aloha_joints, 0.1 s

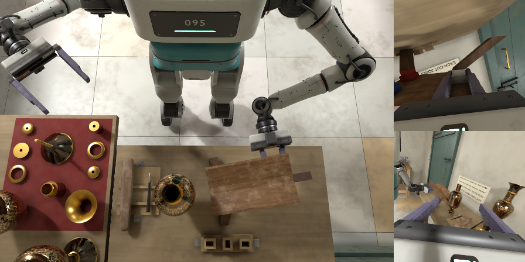R joints -42 22 69 123 -47 85 -75, 266 -357 316, 67 73 -10, 74 -66 15, 128. L joints 28 54 -87 114 -60 -83 104, 492 269 139, 99 16 1, -16 97 18, 43. Torso joints 386. Base. Camera 552 12 1007, -25 -1 -97, -1 100 0
[0.490, 0.936, -1.513, 1.995, -1.048, -1.443, 1.819, 0.34, -0.737, 0.391, 1.196, 2.146, -0.813, 1.475, -1.310, 1.00, 0.386, 0.000, 0.000, 0.000]

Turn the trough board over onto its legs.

[0.446, 0.886, -1.504, 1.902, -1.076, -1.426, 2.022, 0.25, -0.737, 0.388, 1.195, 2.143, -0.813, 1.478, -1.315, 1.00, 0.387, 0.000, 0.000, 0.000]
